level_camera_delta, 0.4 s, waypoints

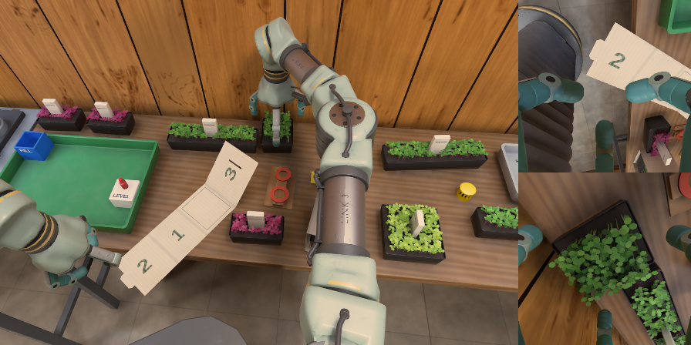R 12 680 645, 0 100 0, -89 0 -45, 124, tips 0 -70 147, 60 35 147, -61 35 146. L -333 616 249, 11 99 13, -32 -9 94, 42, tips 0 29 132, 25 -14 133, -25 -15 133. Base. Camera 759, -4 82 58, 100 5 0

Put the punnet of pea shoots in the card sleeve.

R500532500500500500486t500505500i492496500m508495500 L500500501499499501501t500500500i500500500m500500500 B500500500
